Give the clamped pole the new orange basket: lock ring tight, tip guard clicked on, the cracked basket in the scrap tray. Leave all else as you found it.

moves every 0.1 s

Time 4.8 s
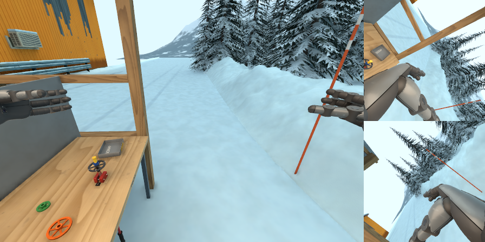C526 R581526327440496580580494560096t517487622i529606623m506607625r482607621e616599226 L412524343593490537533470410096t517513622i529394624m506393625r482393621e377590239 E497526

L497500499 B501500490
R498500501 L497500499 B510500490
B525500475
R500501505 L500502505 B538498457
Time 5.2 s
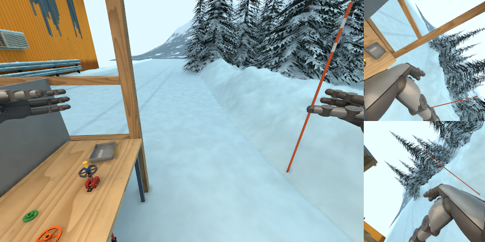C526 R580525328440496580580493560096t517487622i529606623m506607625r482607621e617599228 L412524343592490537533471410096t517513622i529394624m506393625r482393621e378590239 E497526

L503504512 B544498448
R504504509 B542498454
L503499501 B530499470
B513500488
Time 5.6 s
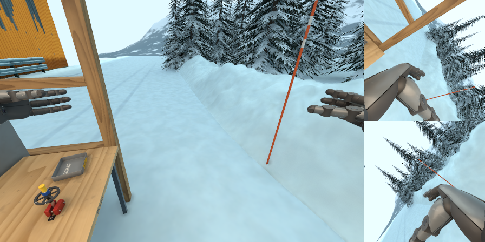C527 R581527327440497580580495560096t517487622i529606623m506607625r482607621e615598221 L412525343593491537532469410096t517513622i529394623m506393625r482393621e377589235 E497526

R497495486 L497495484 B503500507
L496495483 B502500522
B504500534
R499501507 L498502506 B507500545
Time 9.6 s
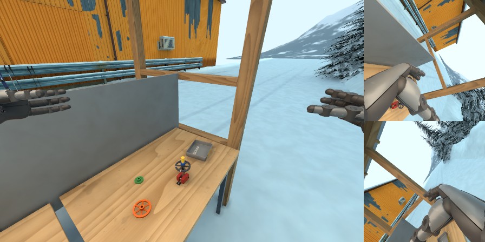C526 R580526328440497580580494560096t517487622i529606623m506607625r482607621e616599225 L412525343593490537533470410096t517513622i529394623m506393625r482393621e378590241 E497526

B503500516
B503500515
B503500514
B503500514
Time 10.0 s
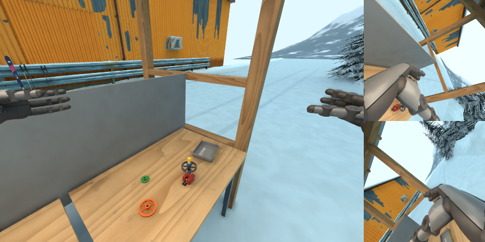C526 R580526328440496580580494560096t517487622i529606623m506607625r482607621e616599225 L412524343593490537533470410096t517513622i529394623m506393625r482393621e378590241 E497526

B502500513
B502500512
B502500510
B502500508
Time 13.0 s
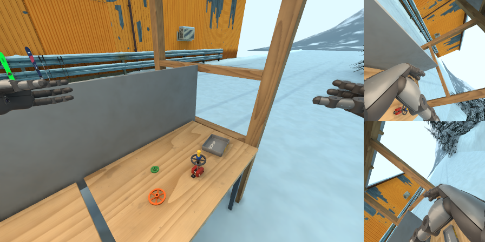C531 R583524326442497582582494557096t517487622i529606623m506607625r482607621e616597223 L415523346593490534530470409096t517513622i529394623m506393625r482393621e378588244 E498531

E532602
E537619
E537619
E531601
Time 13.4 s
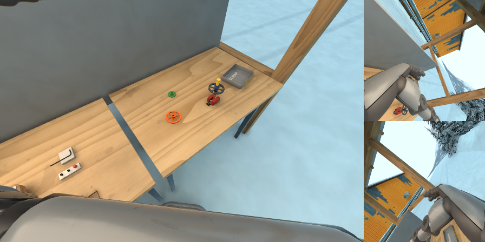C555 R595515319454497589589494546096t517487622i529606623m506607625r482607621e614588212 L432514361597490521518470406096t517513622i529394623m506393625r482393621e381579265 E506555

E521568
hold
hold
hold
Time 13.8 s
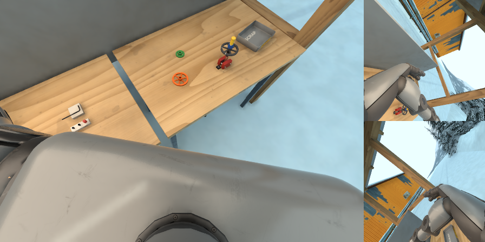C569 R601511316460497592592494540096t517487622i529606623m506607625r482607621e613584208 L441510369598490514511470405096t517513622i529394623m506393625r482393621e384575278 E510568

hold
hold
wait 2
B495500500
B486500500
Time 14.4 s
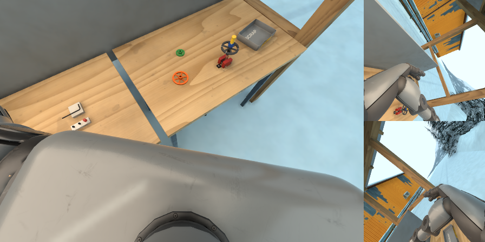C569 R602511315460497592592494539096t517487622i529606623m506607625r482607621e613584207 L441510369599490514511470405096t517513622i529394623m506393625r482393621e384575277 E510569

B481500500
B485500500
B495500503
B503500511
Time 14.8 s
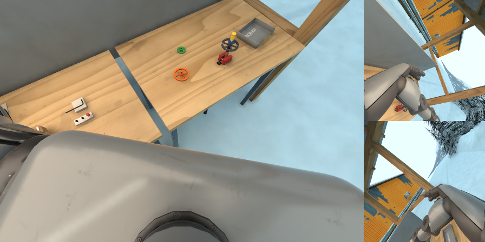C569 R602510315460496592592494539096t517487622i529606623m506607625r482607621e613584211 L441509369598490514511471405096t517513622i529394623m506393625r482393621e385575280 E510569

B506500524
L500504508 B508500537
R497499501 B510500548
B512501557
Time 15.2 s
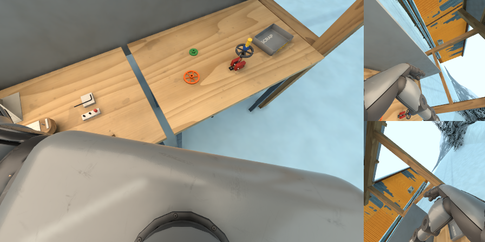C569 R601511316460497592592494540096t517487622i529606623m506607625r482607621e612584205 L441510369599490514511470405096t517513622i529394623m506393625r482393621e385575279 E510569

L497498497 B514501564
L499500501 B515501570
B516501574
R500501503 B517501578
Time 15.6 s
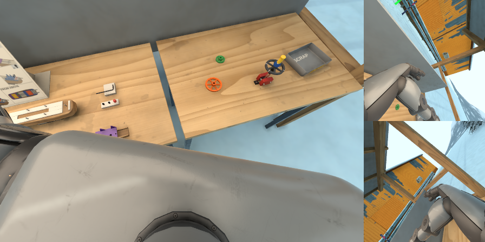C569 R601511316460497592592494539096t517487622i529606623m506607625r482607621e612584203 L441510369599491514511470405096t517513622i529394623m506393625r482393621e385575280 E510569

B518501579
B517501578
L498500499 B516501576
B515501571
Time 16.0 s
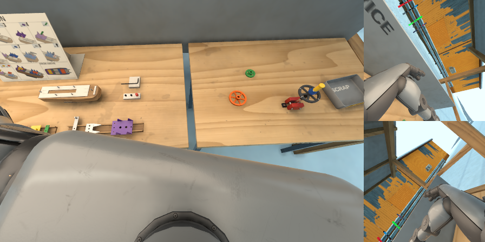C569 R601511316460497592592494539096t517487622i529606623m506607625r482607621e613584208 L441510369599490514511470405096t517513622i529394623m506393625r482393621e384575278 E510569

B514501565
R501500499 B513501556
L501500499 B511501547
B508501537
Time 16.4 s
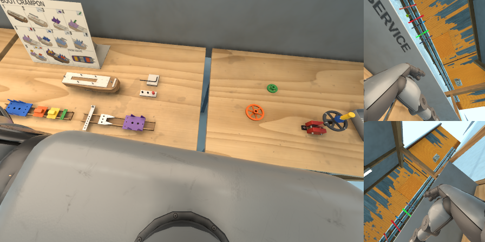C569 R601511316460497592592494539096t517487622i529606623m506607625r482607621e613584206 L441510369599490514511470405096t517513622i529394623m506393625r482393621e385575278 E510569

R501500498 L501499499 B506500526
B503500514
R502500497 L503499499
R502500498
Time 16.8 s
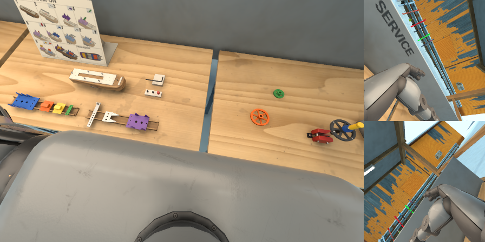C569 R601511315460497592592494539096t517487622i529606623m506607625r482607621e613584208 L441510369599490514511470405096t517513622i529394623m506393625r482393621e384575278 E510569

L501499499
hold
hold
hold
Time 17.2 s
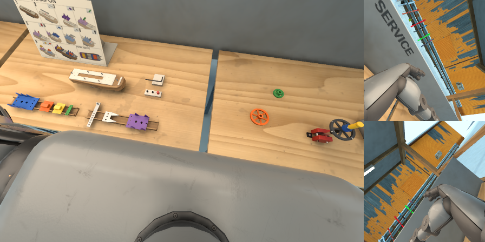C569 R602511315460497592592494539096t517487622i529606623m506607625r482607621e613584208 L441510369599490514511470405096t517513622i529394623m506393625r482393621e384575278 E510569

Rr500499500
Rr502482501
Rr504452490
Rr505438462
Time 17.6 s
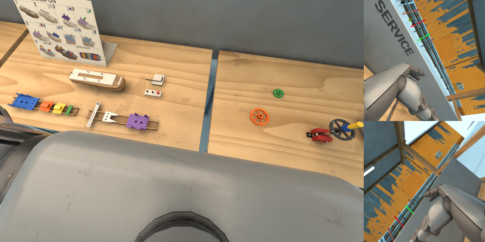C569 R601511315460496592592494539096t517487622i529606623m506607625r485571618e613584208 L441510369599490514511470405096t517513622i529394623m506393625r482393621e384575278 E510569

Rr503456451
Rr501482462
Rr500497480
Rr500500492
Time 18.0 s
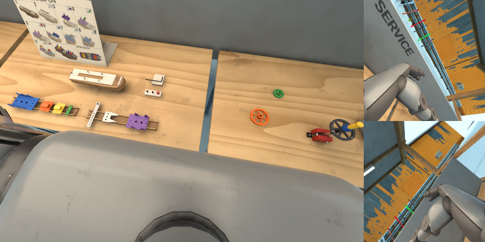C569 R602511315460497592592494539096t517487622i529606623m506607625r487540570e613584208 L441510369599490514511470405096t517513622i529394623m506393625r482393621e384575278 E510569

Rr500500495 E499500
E487495
E463486
E430473
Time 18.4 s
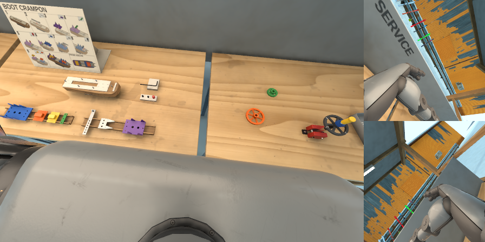C567 R594512323453497588588494547096t517487622i529606623m506607625r487540567e615585217 L430510363597490523519470406096t517513622i529394623m506393625r482393621e381576267 E505567

E399460
E373450
E356443
E350441
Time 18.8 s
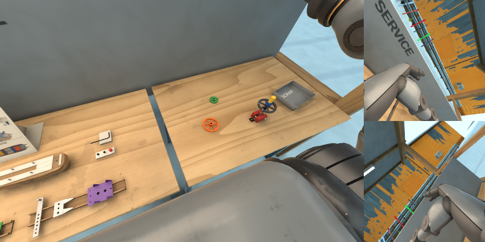C555 R535515356414497551551494586096t517487622i529606623m506607625r487540567e608588276 L374514306571490569565470430096t517513622i529394623m506393625r482393621e382579198 E474555

E355443
E372450
E398460
E432473
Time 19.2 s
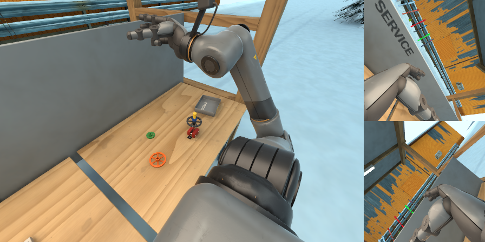C543 R467519354400497500500494600096t517487622i529606623m506607625r487540567e570592322 L354518228526490596592470473096t517513622i529394623m506393625r482393621e416583140 E443542

hold
hold
hold
hold
hold
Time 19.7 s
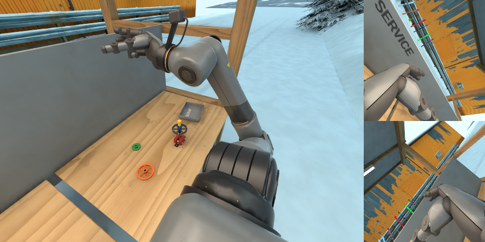C541 R456520351400497491491494599096t517487622i529606623m506607625r487540567e562593327 L355519216517490598594470480096t517513622i529394623m506393625r482393621e424584133 E438541

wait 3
R500499500497498502500
R499496501493496506500e498503500
R498493502488493511500e497504499
R499491504482490516500e496506498
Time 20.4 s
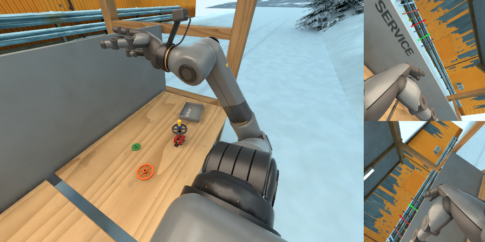C541 R456518351402487486486503599096t517487622i529606623m506607625r487540567e561594327 L355519216517490598594470480096t517513622i529394623m506393625r482393621e424584133 E438541

R501488507476487520500e495508498
R503486511471485524500e493509497
R505484517466483528500e491511497
R509484526460481532500e489512497
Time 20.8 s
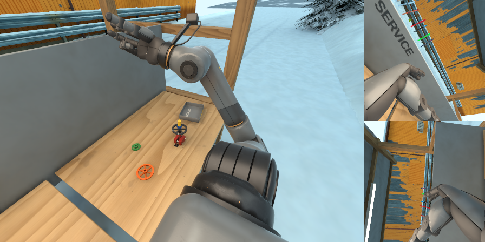C541 R457510355418446481458534584096t517487622i529606623m506607625r487540567e558598326 L355519216517490598594470480096t517513622i529394623m506393625r482393621e424584133 E438541

R514487537455480536500e488513496
R517495549450479539500e487514495
R520505560446478542500e485515495
R521520571442478545500e483516494
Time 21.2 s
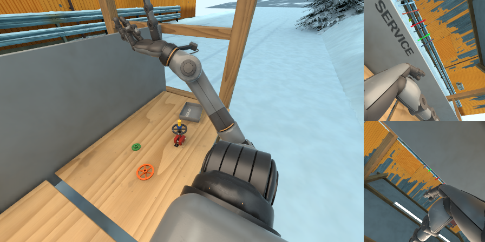C541 R466506377464409519414541532096t517487622i529606623m506607625r487540567e552604325 L355519216517490598594470480096t517513622i529394623m506393625r482393621e424584133 E438541

R519538579439479548500e482515494
R515558582438481550500
R512576579439485552500
R509591571441490552500e482513494
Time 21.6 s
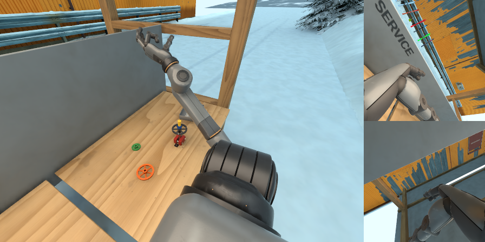C541 R475531414506452587403475493096t517487622i529606623m506607625r487540567e544610322 L355519216517490598594470480096t517513622i529394623m506393625r482393621e424584133 E438541

R505602560443495551500e482511494
R502606547447501550500e484508496
R503602534453508548500e485506497
R509593523459514544500e487504499
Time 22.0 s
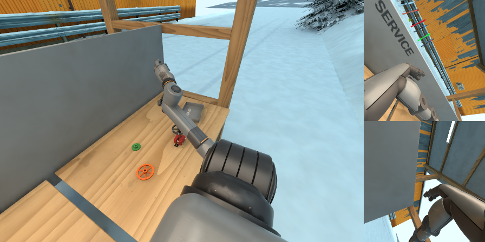C541 R476579436510537592447424536096t517487622i529606623m506607625r487540567e536614320 L355519216517490598594470481096t517513622i529394623m506393625r482393621e424584133 E438541

R514580515466519540500e489502501
R517571508471523536500e490501501
R517564503476525533500e489501501
R516559498480526529500e490501501
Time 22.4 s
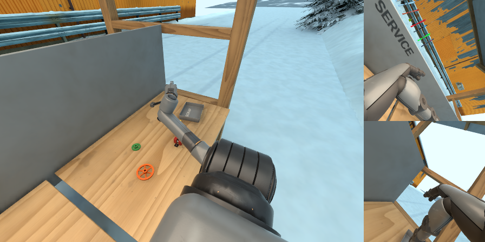C541 R482613440502577563508437577096t517487622i529606623m506607625r487540567e531615320 L355519216517490598594470480096t517513622i529394623m506393625r482393621e424584133 E438541

R516554494483526524500e491501501
R515548490485525520500e491500501
R514542488488524517500e491500501
R511535488491522514500e492500501
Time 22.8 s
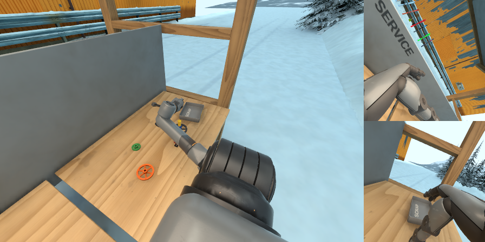C541 R489635435495589545554465576096t517487622i529606623m506607625r487540567e528615320 L355519216517490598594470480096t517513622i529394623m506393625r482393621e424584133 E438541

R510528489493520510500e493500502
R509522490494516507500e495500502
R506516492496512505500e496500501
R504510494497508503500e497500501
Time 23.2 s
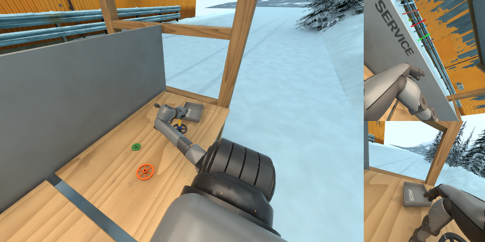C541 R492645431494592539574478564096t517487622i529606623m506607625r487540567e526615320 L355519216517490598594470480096t517513622i529394623m506393625r482393621e424584133 E438541

R502505497498504502500
R501502499
hold
hold
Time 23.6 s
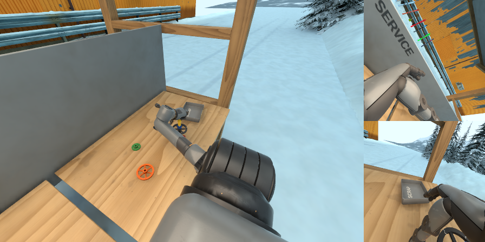C541 R493647430493592538578481560096t517487622i529606623m506607625r487540567e525615320 L355519216517490598594470480096t517513622i529394623m506393625r482393621e424584133 E438541

R500492500
R500483500
R500470500
R500460499
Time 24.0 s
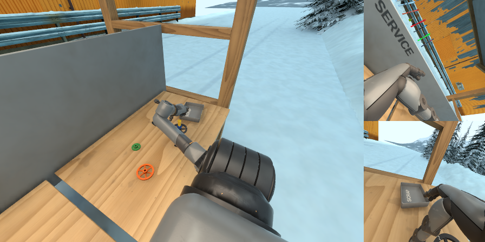C541 R493637430493592538578481560096t517487622i529606623m506607625r487540567e525615321 L355519216517490598594470480096t517513622i529394623m506393625r482393621e424584133 E438541

R500456492500499499500
R500458484e506498501
R501466471499500499500
R502476460498499499500
